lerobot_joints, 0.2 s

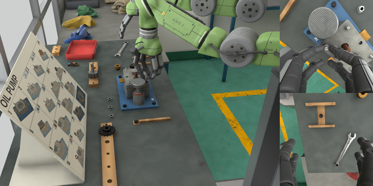R joints 33 -13 90 34 123 144 90, 445 -433 111, 0 0 -100, 100 1 0, 126, tips 18 -74 147, 18 74 146, -18 74 147, -18 -75 147. L joints -37 -4 73 43 59 -147 -129, 448 -76 90, 0 0 -100, 70 -71 0, 7, tips 18 11 147, 18 -11 146, -18 -11 147, -18 11 147. Torso joints 827. Base. Camera 584 834 606, -10 -84 -54, -99 12 -2
{"right_j1.pos": 32.7, "right_j2.pos": -13.0, "right_j3.pos": 90.4, "right_j4.pos": 33.5, "right_j5.pos": 122.8, "right_j6.pos": 144.2, "right_j7.pos": 89.6, "right_grip.pos": 100, "right_thumb_x.pos": 18.4, "right_thumb_y.pos": -74.1, "right_thumb_z.pos": 146.8, "right_index_x.pos": 18.4, "right_index_y.pos": 73.9, "right_index_z.pos": 146.5, "right_middle_x.pos": -18.4, "right_middle_y.pos": 73.6, "right_middle_z.pos": 146.6, "right_ring_x.pos": -18.4, "right_ring_y.pos": -74.5, "right_ring_z.pos": 146.8, "left_j1.pos": -36.7, "left_j2.pos": -3.7, "left_j3.pos": 72.8, "left_j4.pos": 43.5, "left_j5.pos": 59.3, "left_j6.pos": -147.1, "left_j7.pos": -129.4, "left_grip.pos": 5, "left_thumb_x.pos": 18.3, "left_thumb_y.pos": 11.4, "left_thumb_z.pos": 146.7, "left_index_x.pos": 18.4, "left_index_y.pos": -11.2, "left_index_z.pos": 146.1, "left_middle_x.pos": -18.4, "left_middle_y.pos": -10.7, "left_middle_z.pos": 146.6, "left_ring_x.pos": -18.4, "left_ring_y.pos": 10.7, "left_ring_z.pos": 146.7, "t1.pos": 827.3, "forward.pos": 0.0, "left.pos": 0.0, "turn_left.pos": 0.0}

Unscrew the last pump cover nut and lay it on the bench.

{"right_j1.pos": 32.7, "right_j2.pos": -13.2, "right_j3.pos": 90.6, "right_j4.pos": 33.6, "right_j5.pos": 122.7, "right_j6.pos": 144.2, "right_j7.pos": 89.5, "right_grip.pos": 100, "right_thumb_x.pos": 18.4, "right_thumb_y.pos": -74.3, "right_thumb_z.pos": 146.0, "right_index_x.pos": 18.4, "right_index_y.pos": 73.5, "right_index_z.pos": 146.7, "right_middle_x.pos": -18.4, "right_middle_y.pos": 74.5, "right_middle_z.pos": 146.9, "right_ring_x.pos": -18.4, "right_ring_y.pos": -74.4, "right_ring_z.pos": 146.9, "left_j1.pos": -36.3, "left_j2.pos": -4.6, "left_j3.pos": 70.0, "left_j4.pos": 49.1, "left_j5.pos": 63.2, "left_j6.pos": -151.8, "left_j7.pos": -151.4, "left_grip.pos": 0, "left_thumb_x.pos": 18.3, "left_thumb_y.pos": 6.3, "left_thumb_z.pos": 146.7, "left_index_x.pos": 18.4, "left_index_y.pos": -7.2, "left_index_z.pos": 147.1, "left_middle_x.pos": -18.4, "left_middle_y.pos": -6.1, "left_middle_z.pos": 146.3, "left_ring_x.pos": -18.4, "left_ring_y.pos": 6.1, "left_ring_z.pos": 146.4, "t1.pos": 827.4, "forward.pos": 0.1, "left.pos": 0.1, "turn_left.pos": 0.0}
